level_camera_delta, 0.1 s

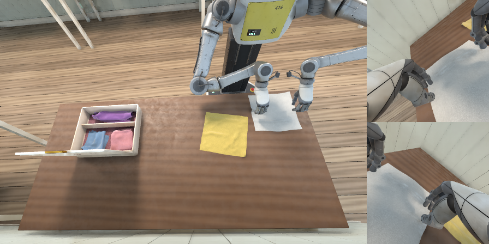R 361 945 534, 1 100 -1, 2 -1 -100, 20, tips 16 32 134, 25 68 135, 6 68 135, -11 69 132. L 557 946 539, 0 100 -1, -3 1 100, 21, tips 15 -32 134, 25 -69 136, 6 -69 136, -11 -70 131. Base. Camera 999, -8 89 44, 100 9 0

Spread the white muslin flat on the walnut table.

R500502504500501500507t500497500i499503500m500503500r500503500 L500501503500500500504t500501500i500498500m500498500r500498500
